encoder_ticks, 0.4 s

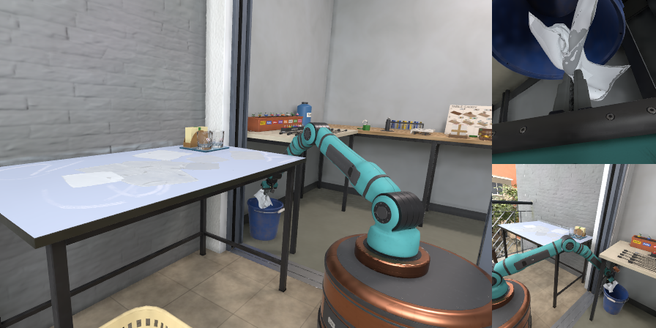R joints 38 63 67 0 14 0, 948 -698 364, 46 -36 -81, 62 79 0, 3. Base. Camera 30 1199 1015, 49 -85 -20, -86 -51 4
2483,2762,2815,2046,2206,2047,3,0,0,2048

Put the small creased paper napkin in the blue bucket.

2482,2885,2660,2047,2245,2047,5,0,0,2048
